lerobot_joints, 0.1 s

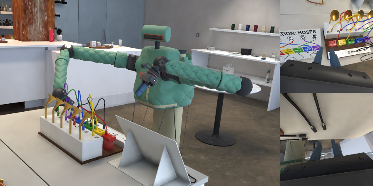R joints 102 38 -126 100 -63 100 -153, 651 -264 79, -63 -32 -71, 46 -89 0, 32. L joints 123 88 -107 128 -93 67 -157, 646 448 367, 58 -21 -79, -34 -94 0, 23. Torso joints 610. Base. Camera 1754 1642 780, -66 -71 -25, -74 67 6
{"right_j1.pos": 102.1, "right_j2.pos": 37.7, "right_j3.pos": -125.6, "right_j4.pos": 100.1, "right_j5.pos": -63.3, "right_j6.pos": 100.5, "right_j7.pos": -153.0, "right_grip.pos": 29, "left_j1.pos": 123.3, "left_j2.pos": 87.5, "left_j3.pos": -106.6, "left_j4.pos": 127.7, "left_j5.pos": -93.1, "left_j6.pos": 66.5, "left_j7.pos": -157.0, "left_grip.pos": 21, "t1.pos": 609.7, "forward.pos": 0.0, "left.pos": 0.0, "turn_left.pos": 0.0}

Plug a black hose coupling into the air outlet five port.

{"right_j1.pos": 101.1, "right_j2.pos": 37.6, "right_j3.pos": -125.7, "right_j4.pos": 99.5, "right_j5.pos": -64.0, "right_j6.pos": 99.9, "right_j7.pos": -153.2, "right_grip.pos": 29, "left_j1.pos": 123.3, "left_j2.pos": 87.5, "left_j3.pos": -106.6, "left_j4.pos": 127.7, "left_j5.pos": -93.1, "left_j6.pos": 66.5, "left_j7.pos": -157.0, "left_grip.pos": 21, "t1.pos": 609.6, "forward.pos": 0.0, "left.pos": 0.0, "turn_left.pos": 0.0}
